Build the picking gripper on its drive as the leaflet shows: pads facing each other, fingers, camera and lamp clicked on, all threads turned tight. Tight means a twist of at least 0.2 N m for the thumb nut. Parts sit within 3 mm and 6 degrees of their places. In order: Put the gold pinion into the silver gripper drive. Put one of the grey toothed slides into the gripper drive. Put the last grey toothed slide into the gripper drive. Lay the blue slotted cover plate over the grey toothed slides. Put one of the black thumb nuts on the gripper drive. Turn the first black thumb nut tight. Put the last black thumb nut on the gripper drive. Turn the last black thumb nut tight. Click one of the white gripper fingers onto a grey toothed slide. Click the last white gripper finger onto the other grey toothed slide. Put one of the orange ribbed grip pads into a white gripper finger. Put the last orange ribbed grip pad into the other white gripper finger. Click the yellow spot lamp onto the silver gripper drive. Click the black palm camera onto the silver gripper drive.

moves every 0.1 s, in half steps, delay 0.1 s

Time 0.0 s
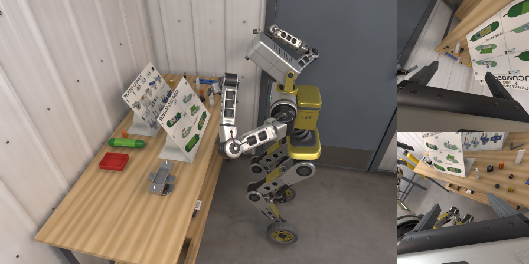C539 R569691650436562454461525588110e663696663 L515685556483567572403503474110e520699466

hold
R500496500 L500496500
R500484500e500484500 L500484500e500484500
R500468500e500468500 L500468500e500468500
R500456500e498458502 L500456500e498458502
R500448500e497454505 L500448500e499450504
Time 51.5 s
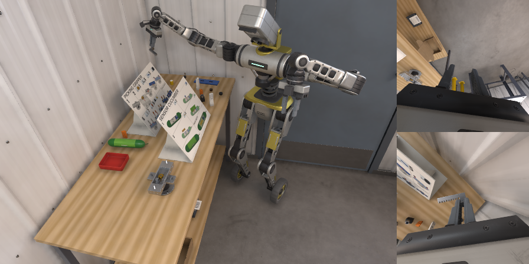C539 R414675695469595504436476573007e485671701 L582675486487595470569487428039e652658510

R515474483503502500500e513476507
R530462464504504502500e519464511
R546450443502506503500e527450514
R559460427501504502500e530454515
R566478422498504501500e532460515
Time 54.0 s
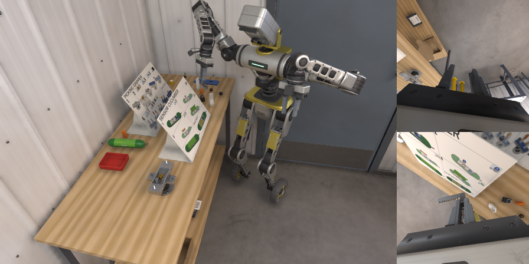C539 R496691596482596478452511587007e497620680 L582675486487595470569487429039e652658510

R540524450498502497500e474494429
R525514470e481502457
R510504484497502500500e489504480
hold
hold
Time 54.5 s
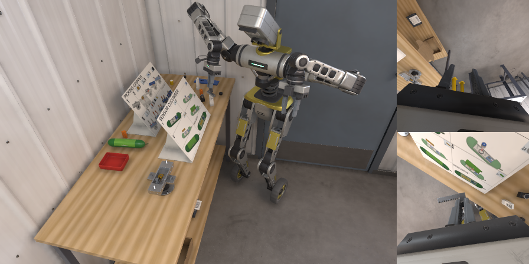C539 R504696586483596477454513588007e491618663 L582675486487595470569487428039e652658510

hold
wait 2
B500500504
B500500514
B500500528
R502498499 L503500500 B500500542
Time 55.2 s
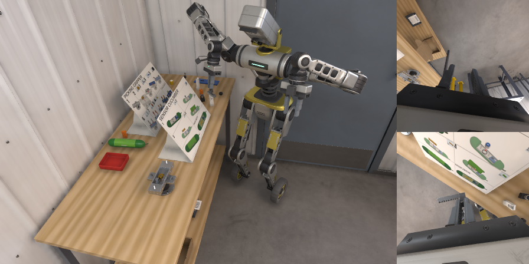C539 R504696584484596476451513586007e490618661 L586675486488595470571487431039e654658512

L504500499 B500500554
B500500562
R502500499 B500500568
B500500571
B500500570
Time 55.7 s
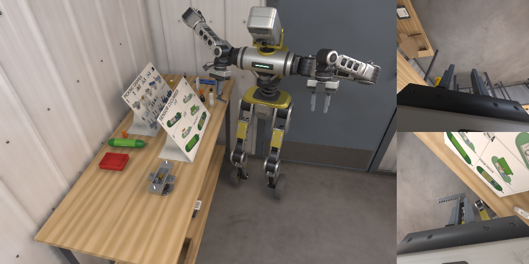C539 R517696563491596473431513571007e484618633 L621675490496595468586487451039e682658533

B500500566
B500500559
B500500550
B500500538
B500500524
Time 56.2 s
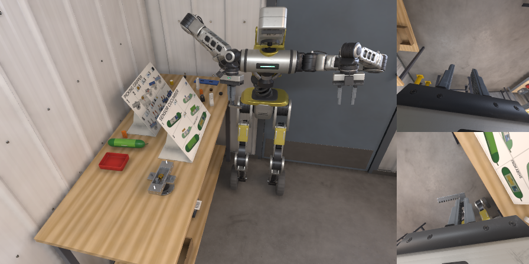C539 R531696550496596472418513555007e484618611 L648675500502595468595487470039e698658555

L498500500
R496498501 L496500499 B505500501
B514500499
R500500498 B524500500
R501502496 B533500500
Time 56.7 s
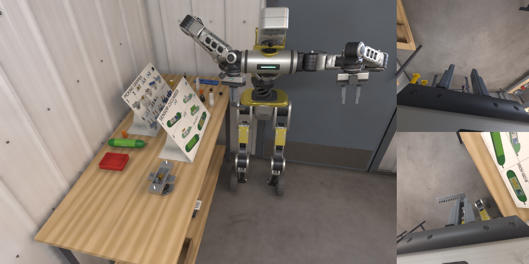C539 R531695544497596471417513554007e483618605 L649675496503595467595487472039e698658551

B542500500
B549500500
B555500500
B560500500
B563500500
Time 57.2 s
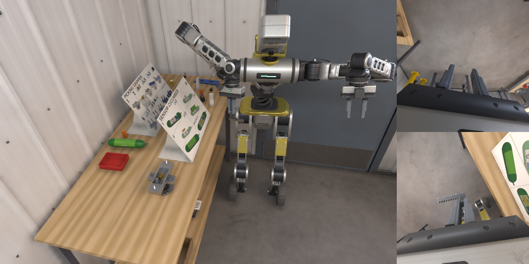C539 R527696519497596471417513554007e479618584 L644675472503595468595487472039e694658530

B566500500
B567500499
B566500499
B564500500
B561500500
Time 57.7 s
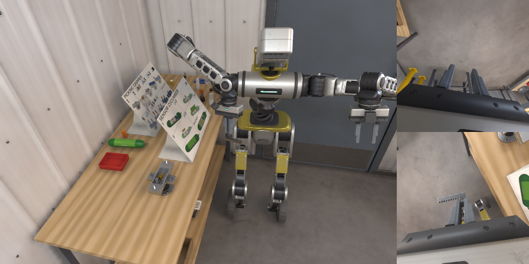C539 R519696480497596472417513554007e471618541 L637675432503595468595487471039e686658487

B556500500
B549500500
B542500500
B535500500
B526500500
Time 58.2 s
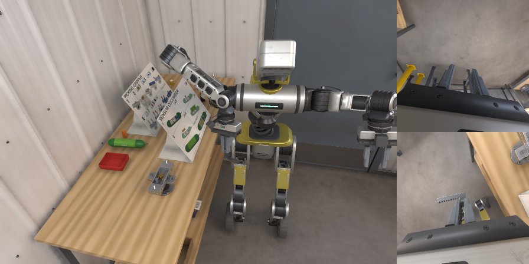C539 R515696456497596472417513554007e467618519 L632676408503595468595487471039e682658465

B516500500
B507500499
B501500496
B499500488
B500500479
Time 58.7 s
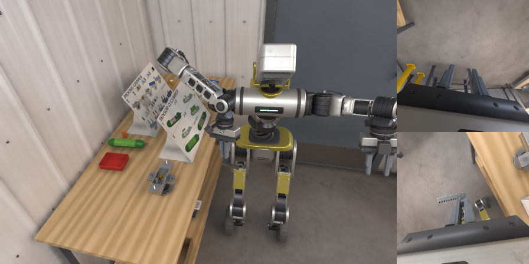C539 R513696450497596472417513555007e465618511 L630675401503595468595487471039e680658457

R498500500 B500500470
B500500462
L498500500 B500500454
B501500447
B501500440
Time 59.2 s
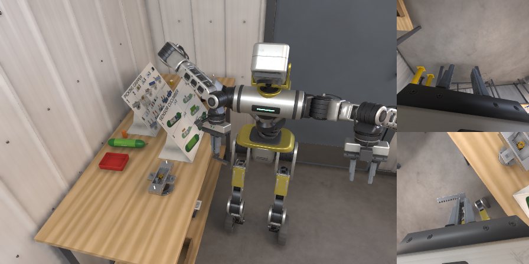C539 R503696460493596472426513566007e464618525 L612675394498595468590487457039e671658443

B500500435
R499498503 B500500430
B500500426
L497500499 B500500423
B500500422
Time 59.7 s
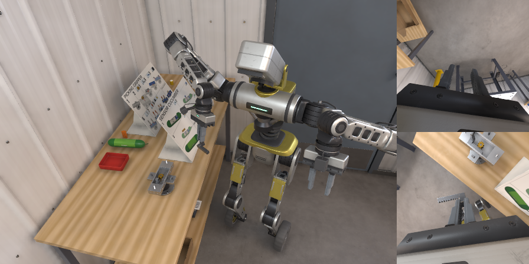C539 R487696482485596476449513585007e470618558 L572676387489595470573487433039e640658415

B500500421
B500500421
B500500422
B500500424
B500500428
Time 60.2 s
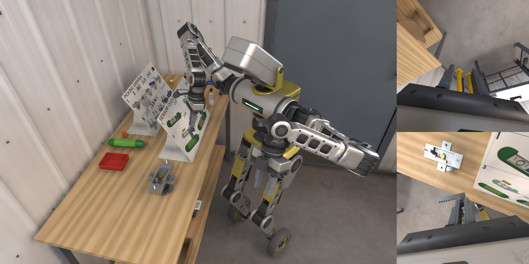C539 R479696506479596481473513595007e482618581 L534676392481595474552487416039e612658401

B500500432
B500500437
B500500443
R501500498 L503500499 B500500450
B500500458
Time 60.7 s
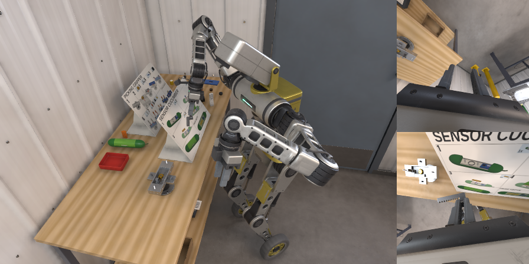C539 R477696528475596486498513599007e499618601 L503676404475595479530487405039e579658395

B500500466
B500500474
B500500483
R499498497 L503500499 B500500492
hold
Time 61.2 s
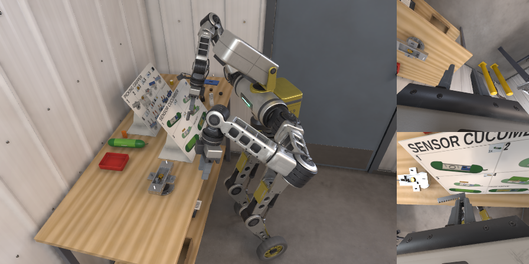C539 R478696538473596489508513599007e509618609 L492676411473595482520487403039e564658394

hold
hold
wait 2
R497496503
R489492513
R481486525503502499500e513504517
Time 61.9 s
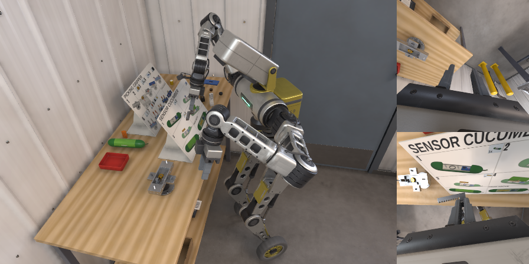C539 R478695538473596489508513599007e509618609 L492676411473595482520487403039e564658394

R474478540504502499500e523504520
R467470552506502500500e527508531
R465464564506502500500e533510535
R466458575506504500500e539510533
R468454586509504499500e546510533
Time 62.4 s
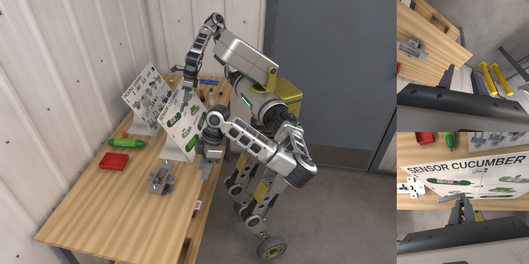C539 R471689550474596493510509599007e515620617 L492676411473595482520487403039e564658394

R474452595511504499500e549510530
R481450604511506499500e554510527
R491452613511506498500e559510527
R501454619511506498500e562514523
R513460621511506498500e562518523
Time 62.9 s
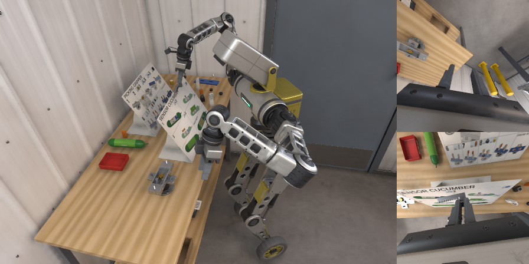C539 R464676577476597502514501599007e529624626 L492676411473595482520487403039e564658394

R522468620513506498500e562522523
R530478616513504498500e560526521
R536488610511502498500
R540496598511502498500
R538504585511500498500
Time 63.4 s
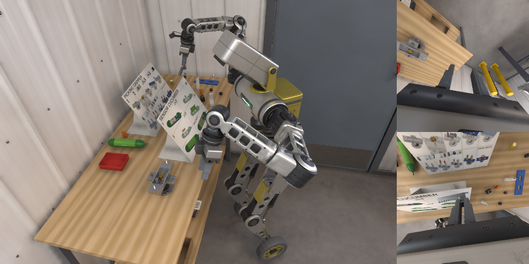C539 R471669609478597512517491598007e546632633 L492676411473595482520487403039e564658394

R538510574511498498500e539538516
R535512563510498497500e534540518
R531514551507498498500e530536512
R528516541507496498500e528534510
R524516534507496498500e523530508
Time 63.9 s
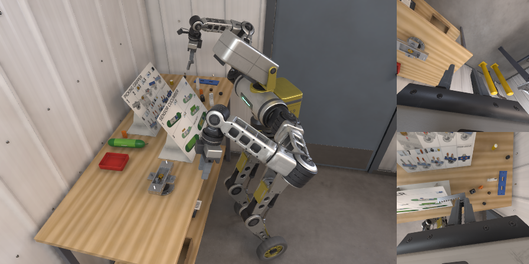C539 R481672628480596519515484597007e557642637 L492675411473595482520487403039e564658394

R519514526504498499500e519526507
R514510520503498499500e514518503
R509506511503498499500e510510501
R504504506e506506502
hold
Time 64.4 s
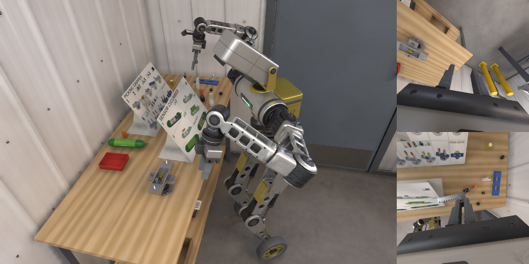C539 R485675635480595522512480597007e562649639 L492676411473595482520487403039e564658394

hold
R498500499
R488506504499500502500
R473514512
R449528520499502504500
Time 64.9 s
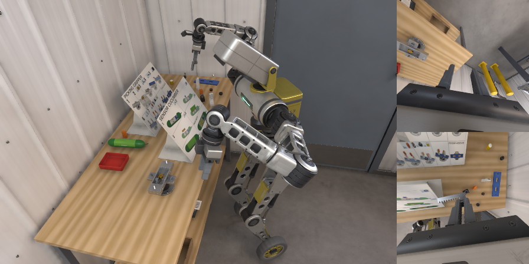C539 R483677636480595522512480597007e560649640 L492676411473595482520487403039e564658394

R427542528500502506500
R417550531501502504500
R413550531500502506500
R409550524499502508500
R408548508497502508500
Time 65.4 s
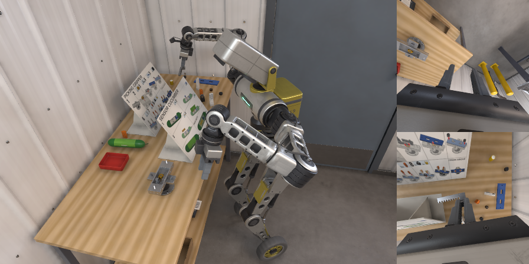C539 R463689644476595522515481597007e547652643 L492676411473595482520487403039e564658394

R414538474495502507500
R425524440494502506500e418548504
R445506413492502504500
R465494399490502503500
R478490393490500503500
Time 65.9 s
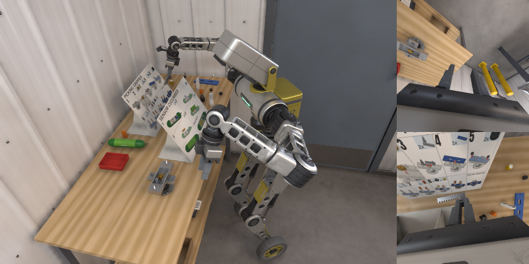C539 R443696630473595517518487598007e526663644 L492676411473595482520487403039e564658394

R482486392491500501500
R484486393489500501500
R482486392489500501500e411550452
R482484392491500501500e423514452
R485484391491500501500e435496454
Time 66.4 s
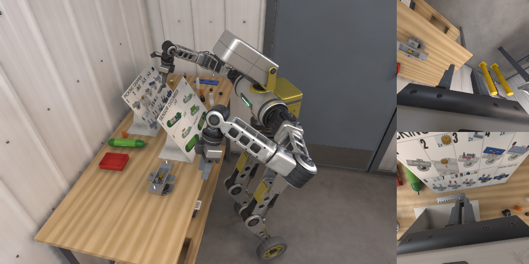C539 R438692597471595508518497598007e497680633 L492676411473595482520487403039e564658394

R485486391489500501500e442488454
R484486393489500501500e445486451
R484484393491500501500e445486445
R482486392490500503500e451472447
R482486392489500502500e461462448 Le500502500
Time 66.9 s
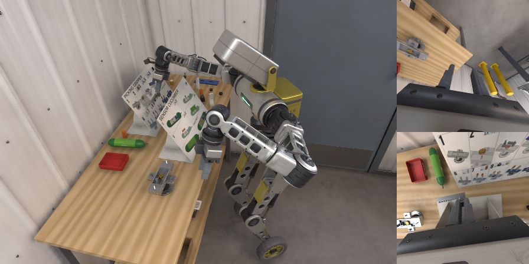C539 R434689570471596501518505598007e484677621 L492675411473595482520487403039e564658394

R484484393489500501500e465456448
R484484393489500501500e468454445
R484484393490500503500e470460439
R483484395490500503500e471472431
R482486392489500501500
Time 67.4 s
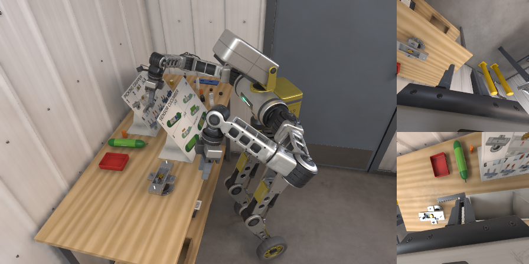C539 R429685540469595493519514597007e474665605 L492676411473595482520487403039e564658394

R482486392489500501500
R486488394490500503500
R492496394
R498506396497502503500
R509524401499502502500
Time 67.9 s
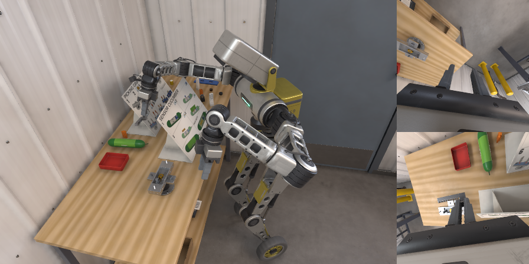C539 R425683507468594486520521596007e467661576 L492676411473595482520487403039e564658394

R521540410506502502500
R533558423512504502500
R543568437514506503500
R548576447516506501500
R548578453516504501500
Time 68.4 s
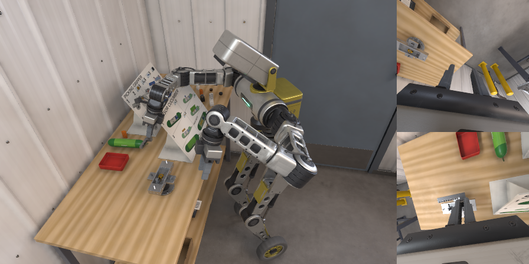C539 R434697488466594496523512597007e468664560 L492676411473595482520487403039e564658394

R543582460516504501500
R536584468513504500500
R524584479508502501500
R515578488504502499500
R506558496
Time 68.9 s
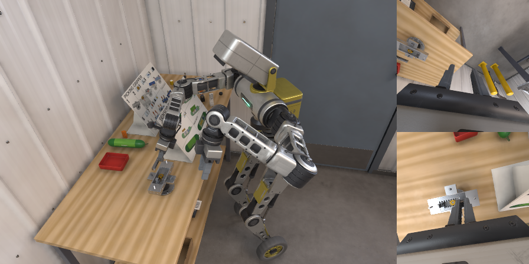C539 R443720479466594509526500597007e471673546 L492676411473595482520487403039e564658394

R501538498500500500500
R500518500
R500506500
R500500500
hold
hold
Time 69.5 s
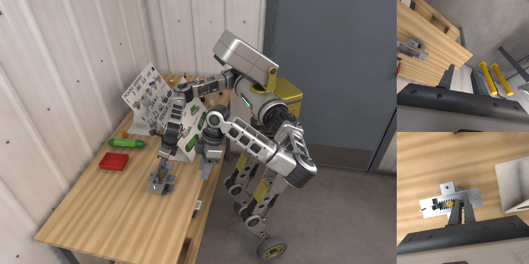C539 R444728479466594509526500596007e471678545 L492676411473595482520487403039e564658394

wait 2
R500504500
R499510497
R499510497
R500508500
R500506500
R500506500
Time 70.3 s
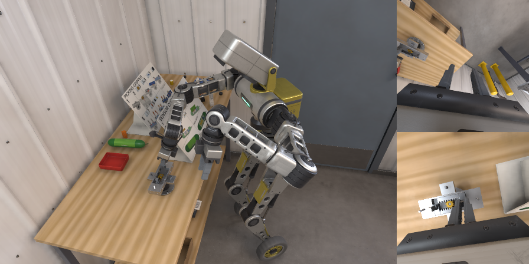C539 R443730479466594509526500596007e471679545 L492676411473595482520487403039e564658394

R500506500
R500506500
R500504500
R500504500
hold
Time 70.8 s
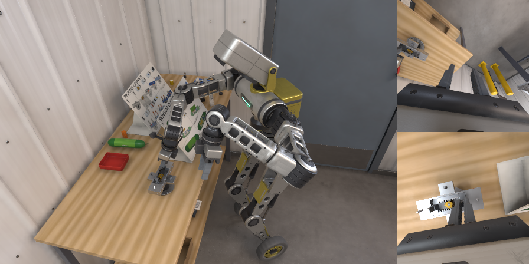C539 R443732479466594509526500596007e471679545 L492676411473595482520487403039e564658394

hold
hold
R500504500
R500508500
R500510500
R500508500
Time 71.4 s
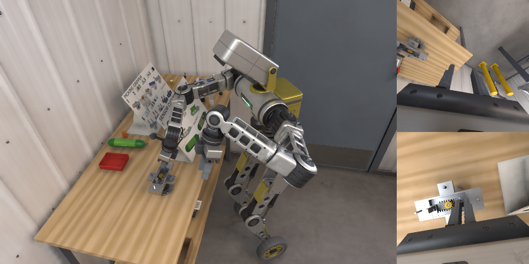C539 R443733479466594509526500596007e471680545 L492676411473595482520487403039e564658394

hold
hold
R500502500500500500513
hold
hold
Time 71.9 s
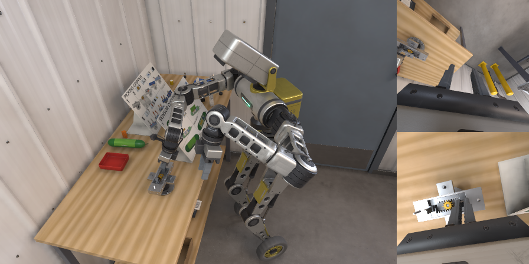C539 R443734479466594509526500596021e471681545 L492676411473595482520487403039e564658394

hold
R502498501
R502492501
R500484500
R498474499
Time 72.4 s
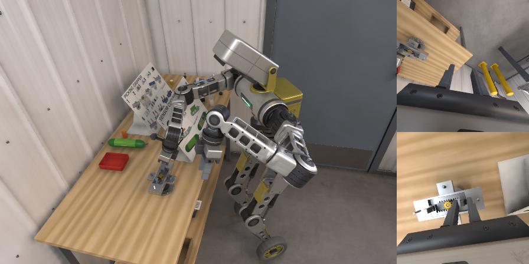C539 R443733479466594509526500596020e471681545 L492676411473595482520487403039e564658394

R500466500
R500470500
R500480500
R500490500
hold
